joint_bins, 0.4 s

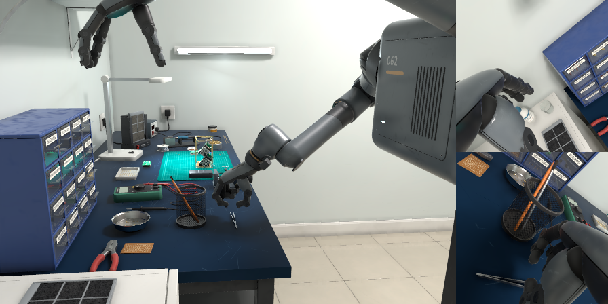R joints -41 70 -7 129 8 -46 73, 374 -410 41, 0 -1 -100, 94 -34 0, 9, tips 17 28 107, 26 64 109, 6 44 75, -13 40 66. L joints 109 31 -70 67 -104 86 -121, 598 -102 446, 0 0 -100, -100 0 0, 96, tips 17 13 122, 29 -106 123, 6 -107 125, -18 -107 121. Torso joints 657. Camera 491 606 454, -10 -97 -24, -100 10 1

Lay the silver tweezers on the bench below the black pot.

92 144 182 149 163 125 119 26 128 128 128 128 128 128 128 128 128 128 128 128 128 128 128 128 128 128 128 255 128 128 128 128 128 128 128 128 128 128 128 128 128
